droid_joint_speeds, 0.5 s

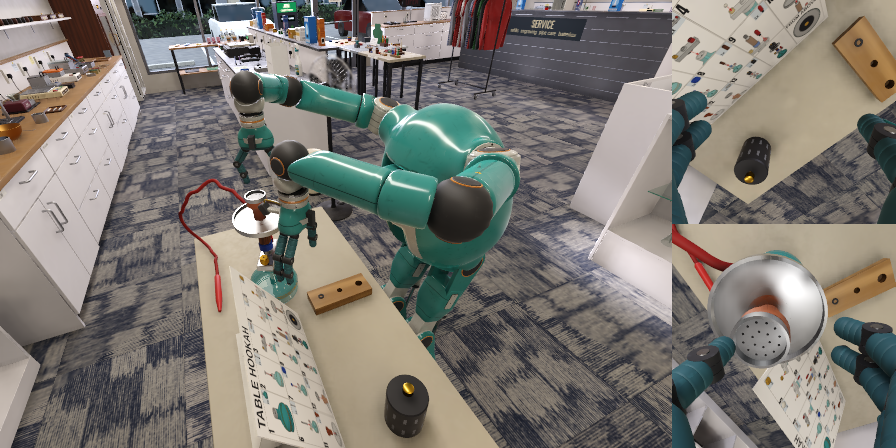R joints 112 52 -68 86 105 -103 -93, 497 -112 418, 2 0 -100, -91 42 -1, 71, tips 0 -45 146, 12 44 146, -12 43 146. L joints 107 62 -76 98 -77 91 -77, 490 163 344, 3 -1 -100, -73 -68 -2, 110, tips 0 64 145, 12 -63 147, -12 -63 147. Torso joints 463. Base. Camera 615 698 818, -30 -76 -58, -92 40 -4

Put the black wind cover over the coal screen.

[0.04, 0.33, 0.12, 0.85, 0.32, 0.09, 0.80, 0.42, 0.000, 0.000, 0.000, 0.000, 0.000, 0.000, 0.000, 0.000, 0.000, -0.34, 0.64, -0.04, 0.57, -0.15, -0.31, -0.11, 0.13, 0.000, 0.000, 0.000, 0.000, 0.000, 0.000, 0.000, 0.000, 0.000, 0.000, 0.000, 0.000, 0.000]
